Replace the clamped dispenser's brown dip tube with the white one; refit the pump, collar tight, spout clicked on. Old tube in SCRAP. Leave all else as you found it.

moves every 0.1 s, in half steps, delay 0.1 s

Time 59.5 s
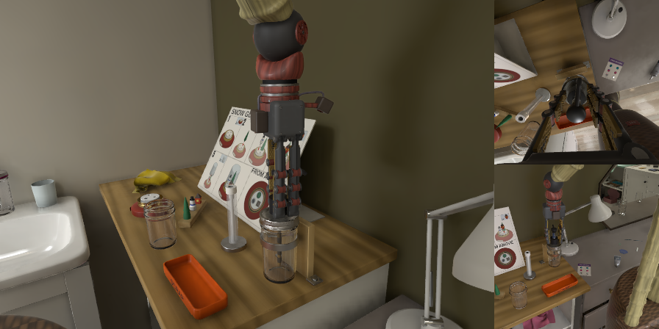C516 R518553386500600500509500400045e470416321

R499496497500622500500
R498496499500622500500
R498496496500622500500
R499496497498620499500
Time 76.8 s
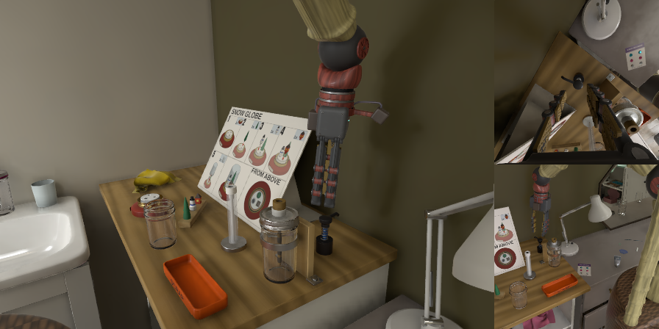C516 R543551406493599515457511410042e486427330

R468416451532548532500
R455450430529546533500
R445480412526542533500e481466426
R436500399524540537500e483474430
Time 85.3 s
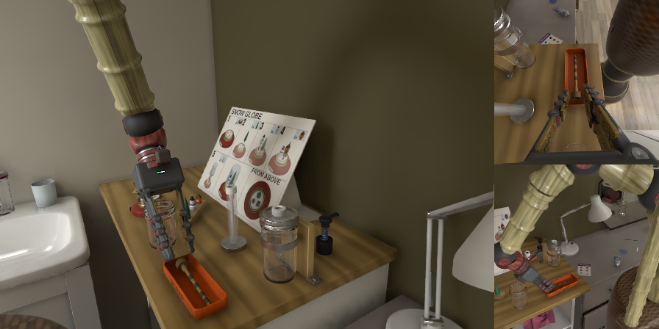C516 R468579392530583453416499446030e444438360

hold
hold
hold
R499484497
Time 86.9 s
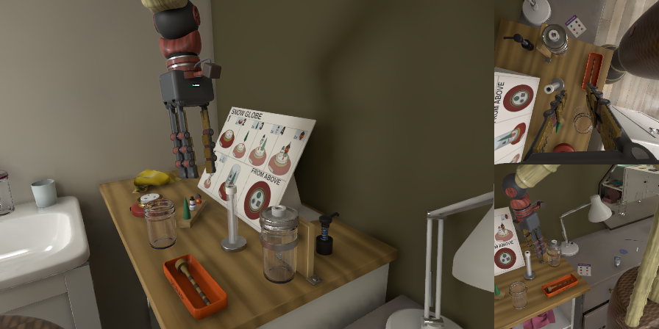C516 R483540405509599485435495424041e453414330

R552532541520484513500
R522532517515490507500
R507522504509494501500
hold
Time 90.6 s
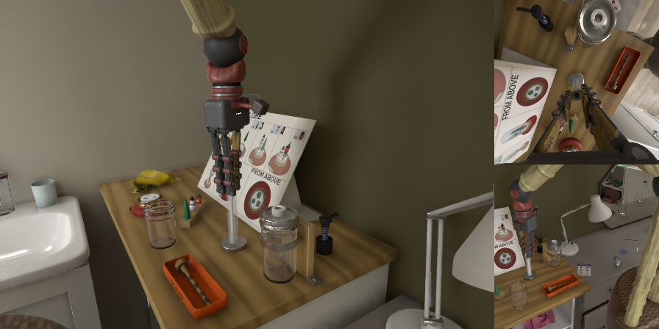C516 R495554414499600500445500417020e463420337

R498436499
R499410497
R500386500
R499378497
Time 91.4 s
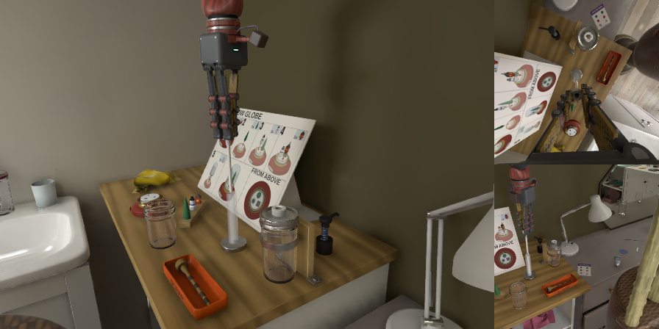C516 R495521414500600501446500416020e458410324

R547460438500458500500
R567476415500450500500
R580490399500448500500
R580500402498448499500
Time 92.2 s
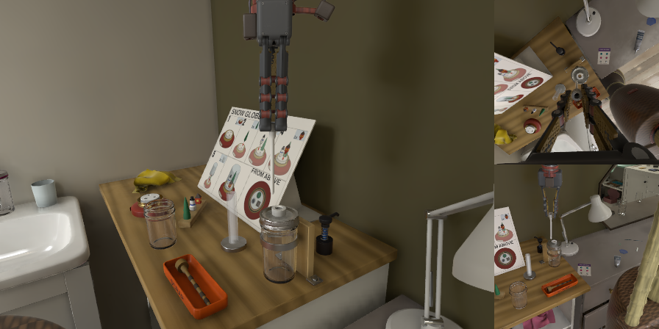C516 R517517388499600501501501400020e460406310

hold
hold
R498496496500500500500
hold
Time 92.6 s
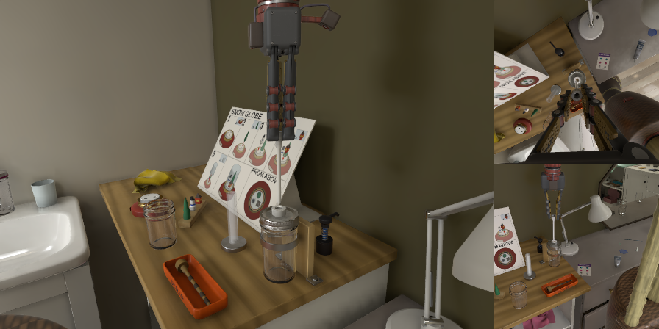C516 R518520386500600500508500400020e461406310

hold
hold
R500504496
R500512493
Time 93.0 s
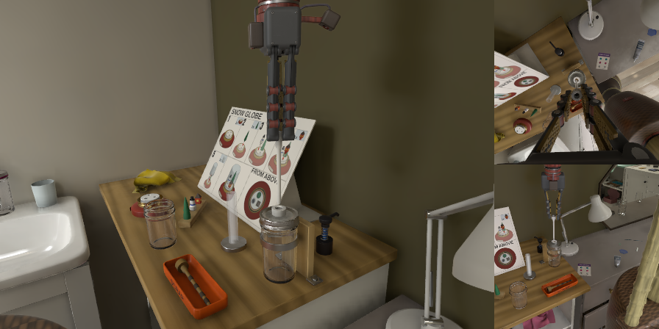C516 R518520386500600500508500400020e461406310

R500520493
R499526494
R499544497
R498564499
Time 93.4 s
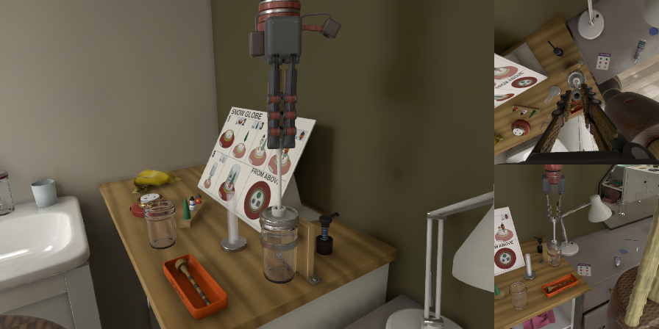C516 R518524386500600500508500400020e462407311

R498580499
R498584499
R498572496
R498554496
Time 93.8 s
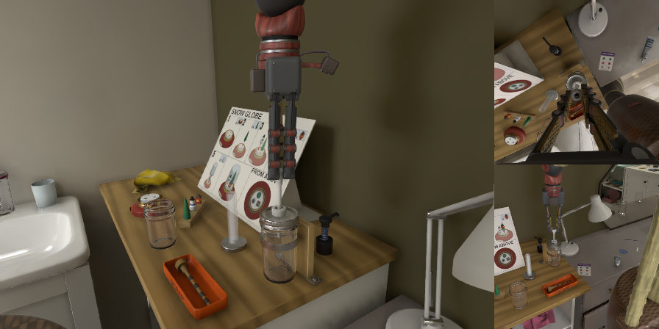C516 R518539386500600499508499400020e466411317

R498536496
R498530496
R499522497
R499518497500500500517
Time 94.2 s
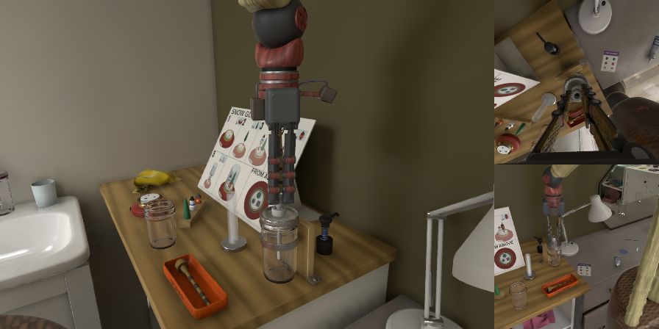C516 R518550386500600500508500400020e469415321

hold
R499500497
hold
hold
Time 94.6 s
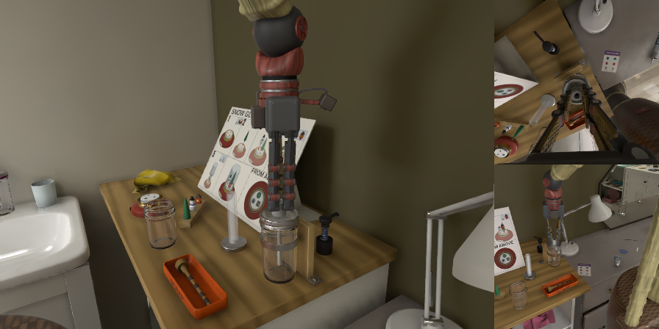C516 R518551386500600500508500400023e470415322

hold
hold
hold
hold
hold
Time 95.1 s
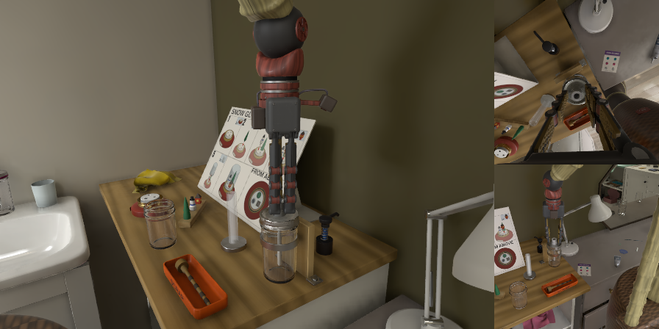C516 R518552386500600500508500400037e470415322

R498484499
R500470500500498500514
R505454503502492501500
R515450507502484501500
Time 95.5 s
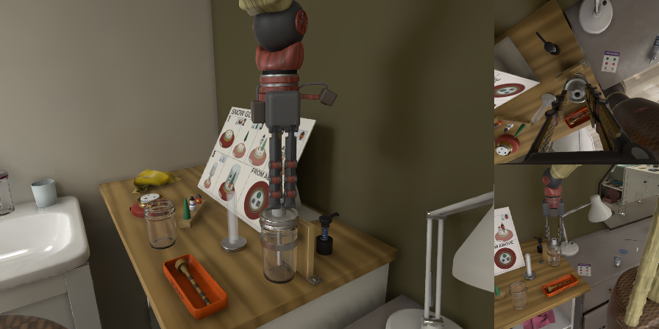C516 R518548386500600500509500400037e469414321

R543458530500476500500
R572472554500468500500
R595494571500462500500
R600514574500460500500
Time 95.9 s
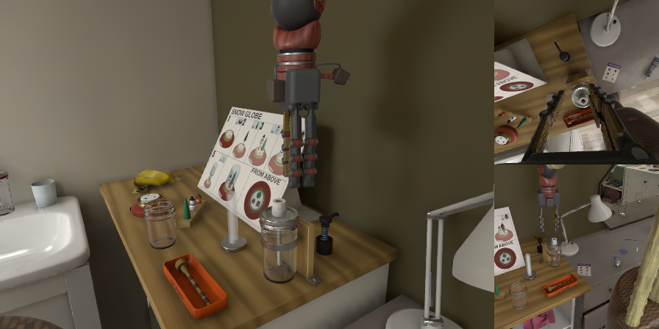C516 R531541396499600500530500405051e476418326

R581548559501456498500
R557578541503456499500
R527592517503462499500
R511584505503472499500
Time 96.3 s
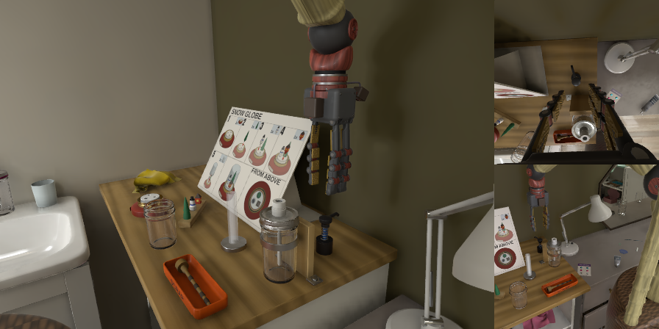C516 R544555406499600499556500417051e487430338

R499558497502482497500
R498534496502488497500
R495512497
hold
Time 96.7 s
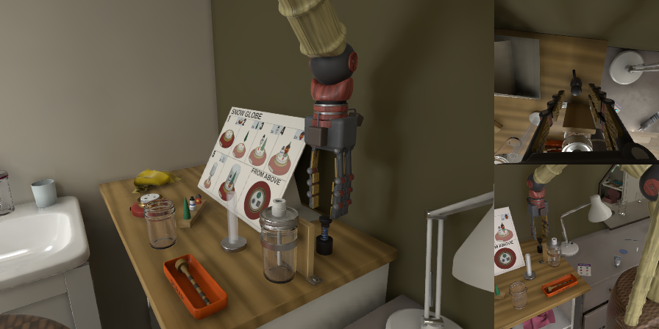C516 R544564406500600500564500423051e489433340

hold
hold
R501510498500500500497
R501528498
R499560497
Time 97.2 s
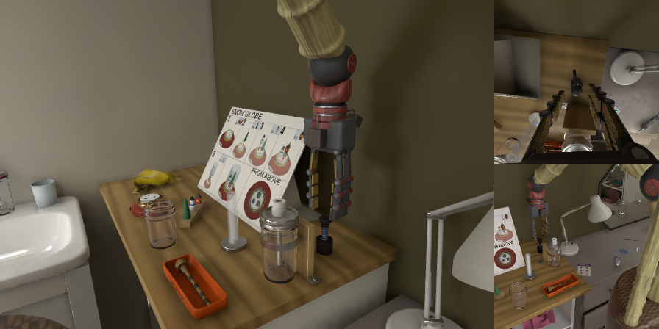C516 R544566406500600500564500423051e490435341

R498578499
R496580495
R498562496
R499540497
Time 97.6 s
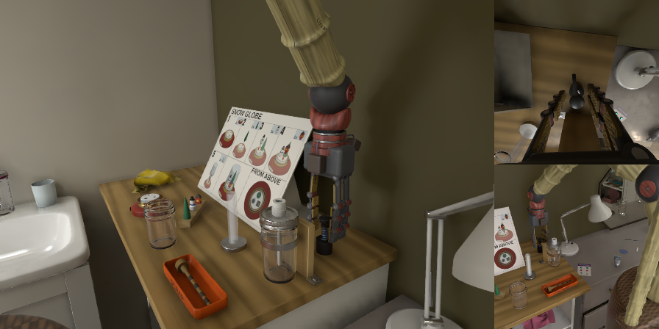C516 R544581406500600499564500423048e494443346

R498524496
R499510497
hold
hold
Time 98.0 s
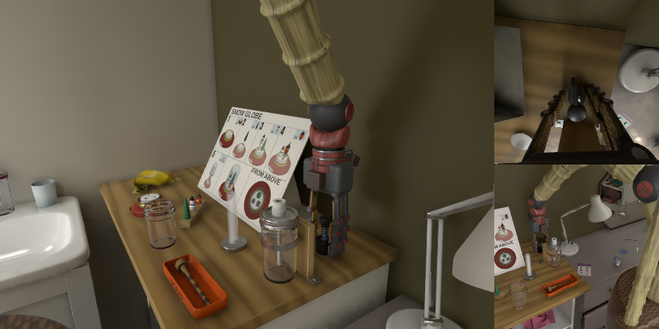C516 R544586406500600500564500423048e495445347

R499496497500500500460
R499496497500500500460
R498496499500500500460
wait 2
R498496496502500501460
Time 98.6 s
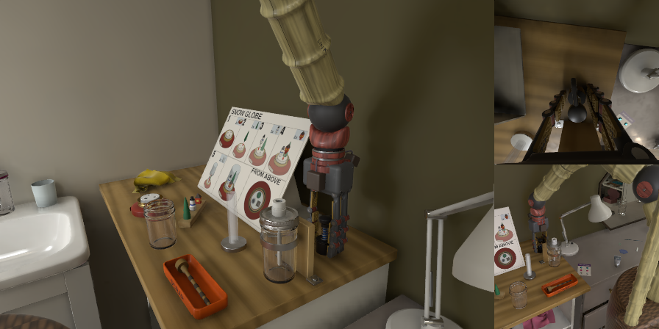C516 R544586407500600500564500423041e495445347

R498496496502500501462
hold
R499496497
hold
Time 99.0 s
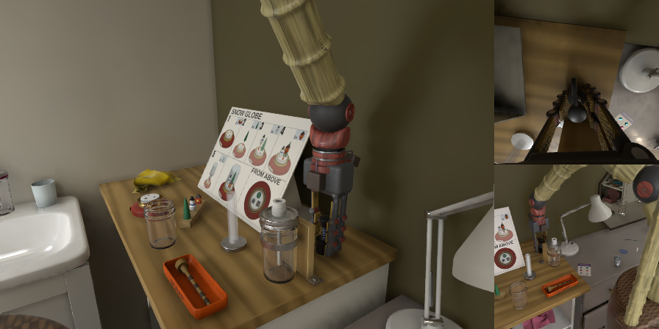C516 R544586406499600500564501423034e495445347

hold
hold
hold
R499496497
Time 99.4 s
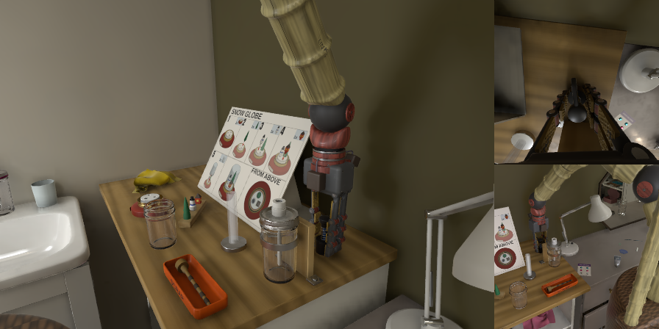C516 R544586406499600500564501423033e495445347

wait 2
R499482497
R499464497
R499432497
R499406497
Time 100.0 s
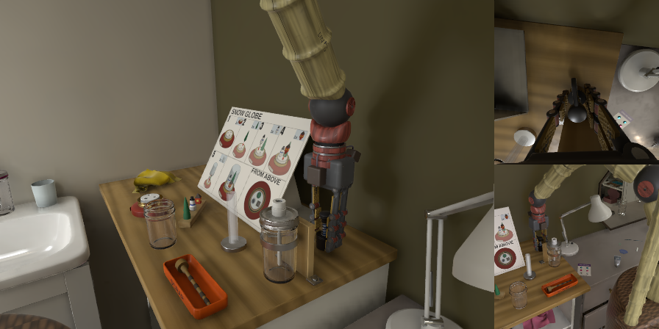C516 R544580406500600500564501423033e493441345

R499378497500498500500
R499366497
R494362494
R483368486497498501500
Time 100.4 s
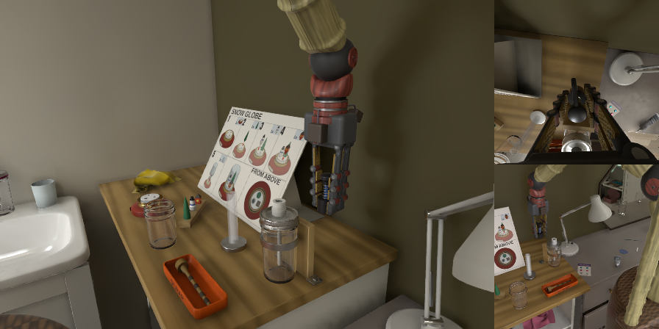C516 R544558406500600501564501424033e488432339

R459394468499496502500
R433428449499496502500
R410464430
R401486421500498500500
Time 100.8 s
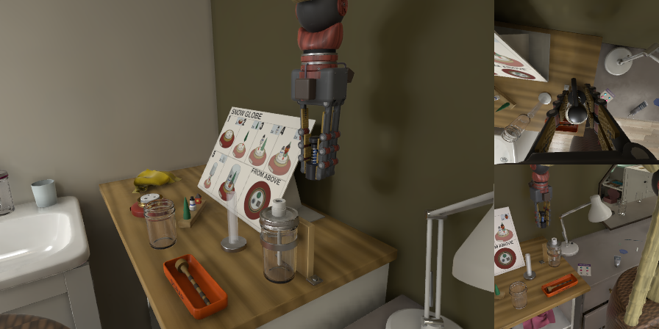C516 R533540397500600501566500425033e475417326

R411508428499498502500
R432522447499498502500
R463526469
R484524487
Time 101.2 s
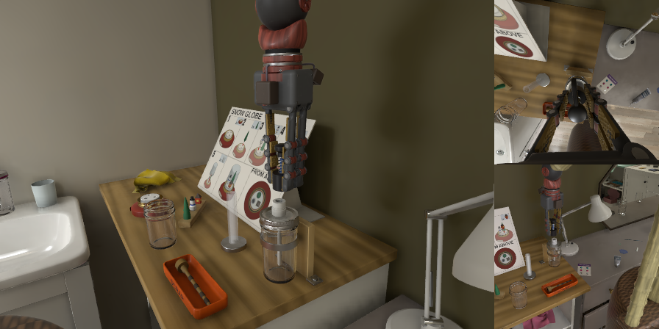C516 R519542387500600501567500426033e468413319

R496510495
hold
hold
hold
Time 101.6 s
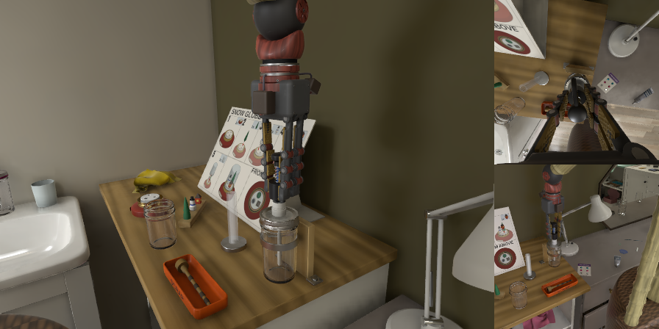C516 R518545386500600500567500426033e468413319

hold
R499506497
R501514498
R500522496
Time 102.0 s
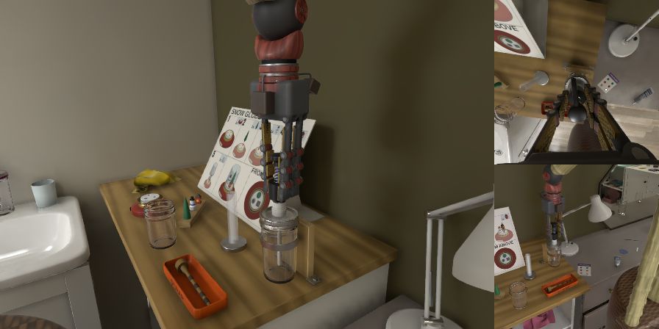C516 R518547386500600500567500426033e468414319

R499522497
R498520496
R498516496
R498508496
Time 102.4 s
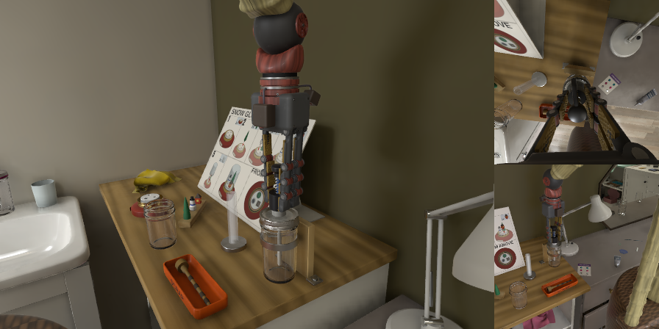C516 R518551386500600500567500426033e470415321

hold
hold
R499500497500526500500
R499500497500556500500
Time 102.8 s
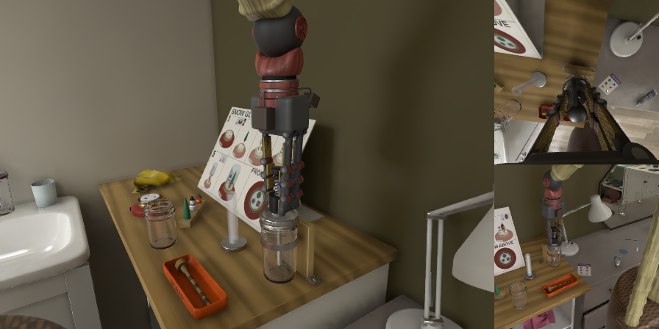C516 R518551386500600500563500422033e470415321

R499500497500590500500
R499500497500610500500
R499500497498620499500
R498500496498622499500
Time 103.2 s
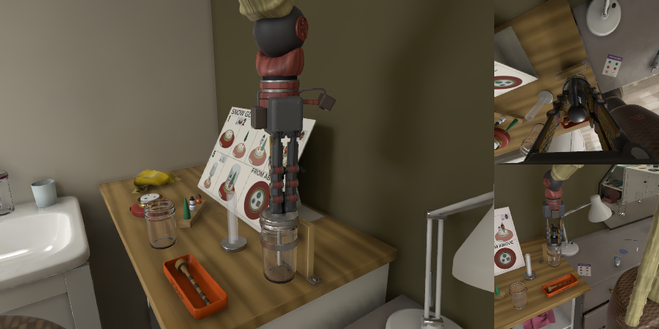C516 R518551386500600500510500400033e470415321

R497500498498622499500
R498500499498622499500
R498500499497622501500
R498500499497624501500
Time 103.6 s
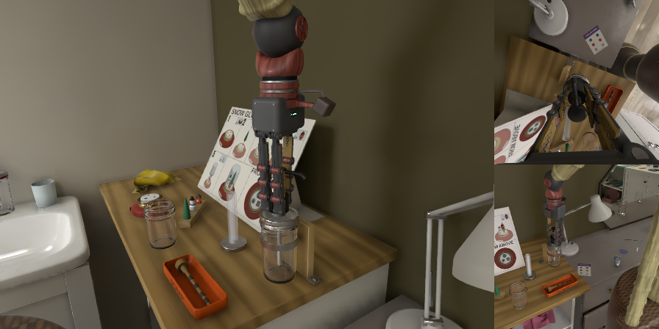C516 R518552386500600501433501426033e470415321

R498500499497624501500
R498500499497622501500
R497500501499622502500
R497500501500622500500
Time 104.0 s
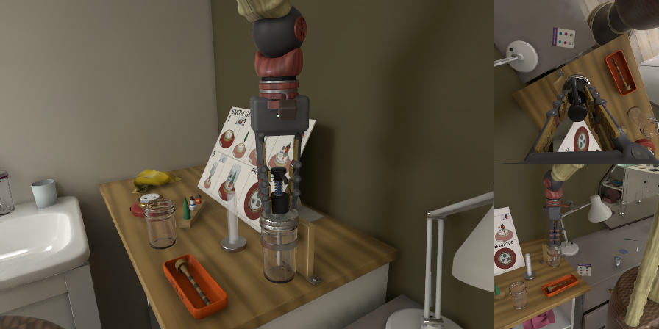C516 R518552386500600500400500500033e470415321

R499500502500624500500
R500500500500624500500
R500500500500624500500
R500500500500622500500
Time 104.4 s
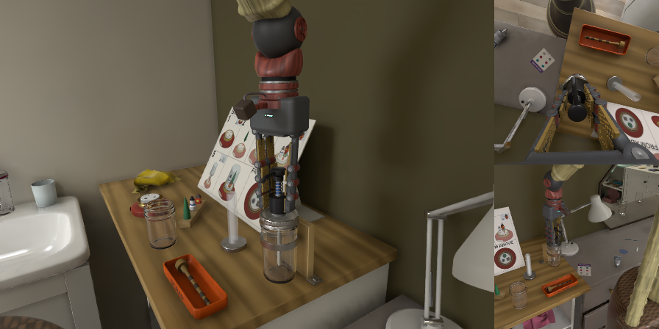C516 R518552386500600500441500581033e470416321

R500500500500622500500
R500500500498622499500
R500500500498624499500
R500500500498624499500
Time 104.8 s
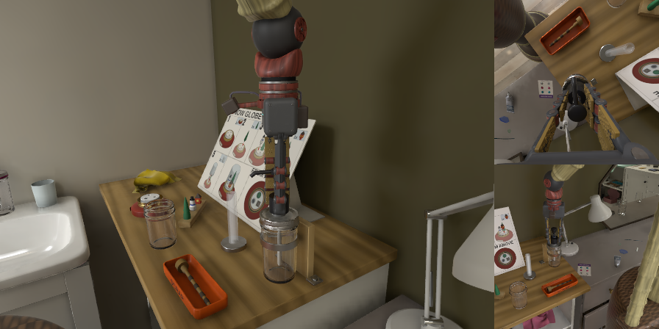C516 R518552386500600501510499600033e470416321

R500500500497622501500
R501500498497622501500
R501500498497622501500
R501500498497622501500
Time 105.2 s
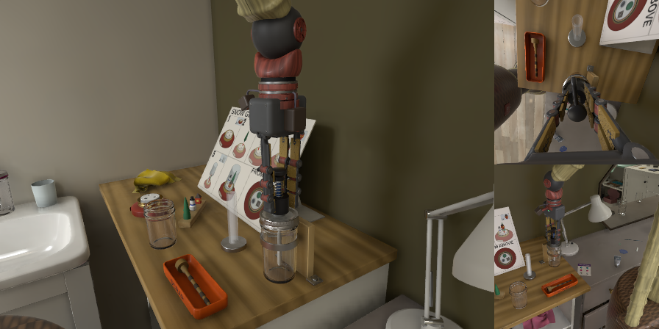C516 R518552386500600501581499559033e470416321

R501500498497622501500
R501500498499620502500
R501500498499604502500
R499500497499582502512
